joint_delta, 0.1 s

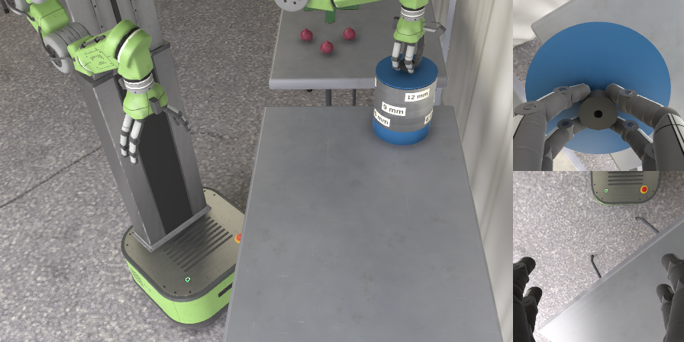R joints -3 -62 95 85 106 164 18, 343 -183 319, 0 0 -100, 0 100 0, 126, tips 18 -74 147, 18 74 147, -18 74 147, -18 -74 147. L joints 37 28 33 40 136 125 -158, 520 529 225, 0 0 -100, 22 -98 0, 15, tips 19 15 147, 18 -17 146, -18 -16 146, -18 16 146. Torso joints 813. Base. Camera 1269 -616 1132, -57 44 -69, 68 73 -10

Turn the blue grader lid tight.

R500500500501500500500500 L500501498503498504523501t500501500i500499500m500499500r500501500 B500500500
